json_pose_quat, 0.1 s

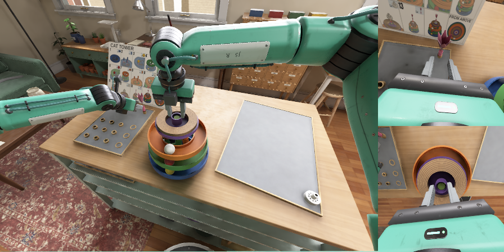R 522 42 228, 13 -2 -99, -17 -98 -1, 33. L 730 255 92, 67 -24 -70, -35 -94 -1, 35. Base. Camera 137 2 559, 70 0 -71, 0 -100 0
{"right": {"position": [0.522, 0.042, 0.228], "rotation": [0.003, 0.994, -0.087, 0.068], "gripper": 0.033}, "left": {"position": [0.730, 0.255, 0.092], "rotation": [0.063, 0.908, -0.166, 0.379], "gripper": 0.035}, "base": [0.000, 0.000, 0.000]}

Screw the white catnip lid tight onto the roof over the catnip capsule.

{"right": {"position": [0.521, 0.034, 0.244], "rotation": [-0.001, 0.994, -0.083, 0.067]}}
